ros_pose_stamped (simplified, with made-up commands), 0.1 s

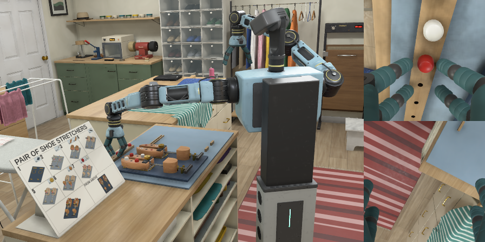R 464 58 1296, 1 1 -100, 0 100 1, 112, tips 19 -66 131, 19 66 131, -19 66 131, -19 -66 131. L 279 707 917, -13 4 -99, -31 -95 0, 26, tips 18 21 131, 19 -21 131, -19 -21 131, -19 21 131. Base. Camera -1408 498 1605, 95 -7 -31, -9 -99 -5
right_pose: {position: {x: 0.4643, y: 0.0583, z: 1.2963}, orientation: {x: 0.000, y: 1.000, z: 0.005, w: 0.007}}
right_gripper: {position: 0.1117}
right_thumb: {thumb_x: 0.0186, thumb_y: -0.0659, thumb_z: 0.1311}
right_index: {index_x: 0.0186, index_y: 0.0657, index_z: 0.1312}
right_middle: {middle_x: -0.0186, middle_y: 0.0657, middle_z: 0.1312}
right_ring: {ring_x: -0.0186, ring_y: -0.0657, ring_z: 0.1312}
left_pose: {position: {x: 0.2788, y: 0.7069, z: 0.9175}, orientation: {x: -0.985, y: 0.157, z: 0.069, w: 0.012}}
left_gripper: {position: 0.0256}
left_thumb: {thumb_x: 0.0181, thumb_y: 0.0210, thumb_z: 0.1309}
left_index: {index_x: 0.0186, index_y: -0.0208, index_z: 0.1312}
left_middle: {middle_x: -0.0186, middle_y: -0.0209, middle_z: 0.1311}
left_ring: {ring_x: -0.0186, ring_y: 0.0209, ring_z: 0.1310}
base: {forward: 0.0000, left: 0.0000, turn_left: 0.000}

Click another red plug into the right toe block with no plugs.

right_pose: {position: {x: 0.4644, y: 0.0583, z: 1.2961}, orientation: {x: 0.000, y: 1.000, z: 0.005, w: 0.007}}
left_pose: {position: {x: 0.2789, y: 0.7067, z: 0.9176}, orientation: {x: -0.985, y: 0.157, z: 0.069, w: 0.012}}
left_gripper: {position: 0.0157}
left_thumb: {thumb_x: 0.0181, thumb_y: 0.0160, thumb_z: 0.1309}
left_index: {index_x: 0.0186, index_y: -0.0158, index_z: 0.1312}
left_middle: {middle_x: -0.0186, middle_y: -0.0159, middle_z: 0.1311}
left_ring: {ring_x: -0.0186, ring_y: 0.0159, ring_z: 0.1310}
base: {forward: -0.0002, left: -0.0001, turn_left: 0.000}
